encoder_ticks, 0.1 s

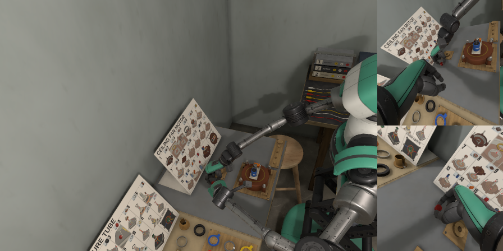R joints 59 0 -74 51 37 -44 47, 588 118 41, -6 22 -97, 97 26 0, 6, tips 15 32 124, 15 62 125, 7 44 65, -10 41 58, -21 40 52. L joints 72 72 -79 100 107 -51 -27, 472 250 178, -14 -12 -98, -67 74 0, 0, tips 15 -37 124, 16 -57 125, 6 -44 74, -10 -40 66, -21 -39 60. Torso joints 302. Base. Camera 238 836 1235, 37 -62 -70, -91 -39 -13
2723,2049,1211,2632,2467,1552,2584,6,15,32,124,15,62,125,7,44,65,-10,41,58,-21,40,52,2866,2866,1146,3191,3267,1470,1746,0,15,-37,124,16,-57,125,6,-44,74,-10,-40,66,-21,-39,60,302,0,0,2048

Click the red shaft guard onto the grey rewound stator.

2719,2139,1223,2824,2436,1450,2657,0,16,42,121,17,53,123,7,44,63,-11,42,56,-21,40,52,2866,2866,1146,3192,3267,1471,1746,0,15,-37,124,15,-57,125,6,-44,75,-10,-40,66,-21,-39,60,302,0,0,2048
